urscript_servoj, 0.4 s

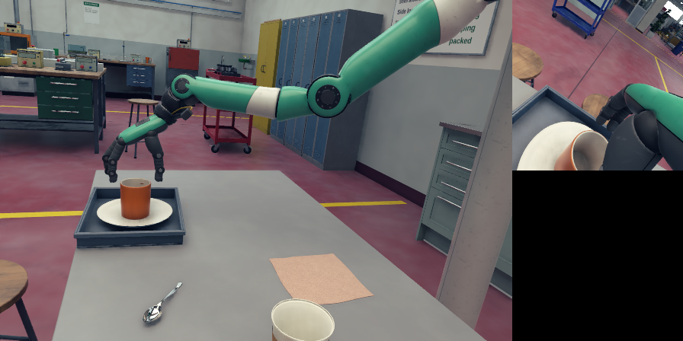R joints 29 40 52 20 -59 -33, 789 -299 129, 1 0 -100, 100 -1 1, 95, tips 21 0 154, 30 116 154, 5 115 155. Camera 811 687 457, -33 -90 -29, -94 31 10
servoj([0.5017, 0.6926, 0.9102, 0.3413, -1.0364, -0.5824])
rq_move(52)
set_thumb([0.021, 0.000, 0.154])
set_index([0.030, 0.116, 0.154])
set_middle([0.005, 0.115, 0.155])

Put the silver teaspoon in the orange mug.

servoj([0.5015, 0.6889, 0.9835, 0.3283, -1.1069, -0.5549])
set_thumb([0.021, 0.001, 0.154])
